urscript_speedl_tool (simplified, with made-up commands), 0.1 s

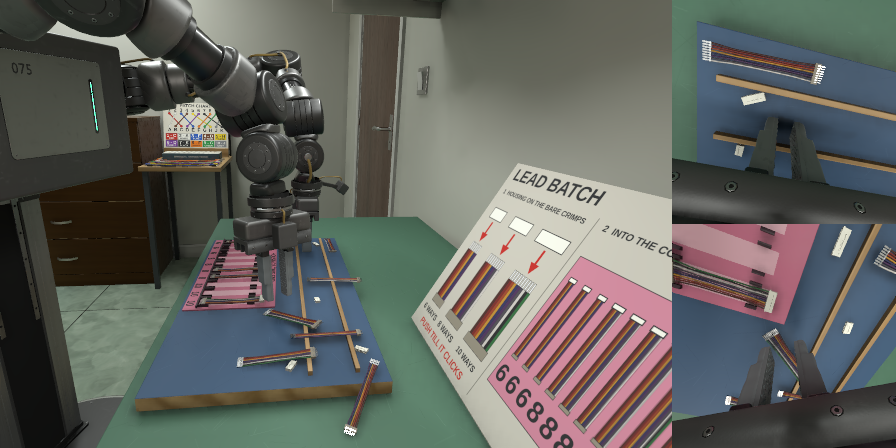R -87 278 573, 6 100 -7, 78 0 62, 23. L -61 306 868, 0 100 0, 13 0 -99, 15. Camera 339, 1 28 96, 100 -2 0

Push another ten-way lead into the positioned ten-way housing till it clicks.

right: speedl(in_tool([-0.013, -0.021, 0.008, -0.07, -0.05, -0.80]), a=5)
right: rq_move(202)
left: speedl(in_tool([0.000, 0.000, 0.000, 0.00, 0.00, 0.00]), a=5)
left: rq_move(220)
